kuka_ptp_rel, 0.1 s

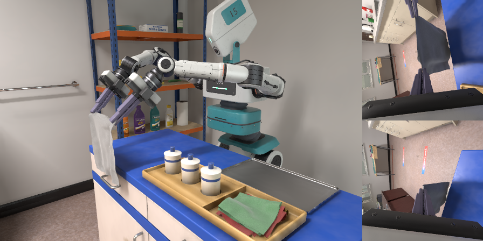R joints 120 14 -126 63 -79 41 -42, 755 -103 191, 71 14 -69, -69 1 -72, 2. L joints 104 21 -95 60 -98 53 -51, 760 99 191, 70 -23 -68, -69 2 -72, 2. Torso joints 219. Base. Camera 1114 934 404, -59 -77 -24, -79 61 -1

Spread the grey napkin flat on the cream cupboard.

R: PTP_REL {A1 -1.09, A2 0.49, A3 0.38, A4 0.97, A5 -2.41, A6 -0.53, A7 1.74}
R: GRIP(0.0)
L: PTP_REL {A1 -0.88, A2 0.42, A3 -0.57, A4 0.97, A5 -1.01, A6 -1.08, A7 1.08}
L: GRIP(0.0)
